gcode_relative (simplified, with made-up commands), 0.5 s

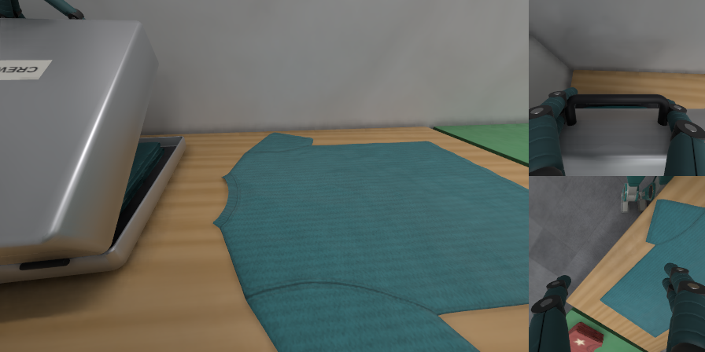R 383 -214 307, 0 0 -100, 0 100 0, 126, tips 0 -75 146, 12 74 147, -12 74 147. L 286 730 292, 38 41 -83, 71 -71 -3, 121, tips 0 73 146, 12 -62 147, -12 -68 146. Base. Head 40 33. Camera 176 58 266, 64 54 -55, 64 -77 0

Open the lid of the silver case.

T2 G91 G1 X-13.0 Y-14.3 Z27.3 A3.0 B-2.6 C-0.1 S106.2
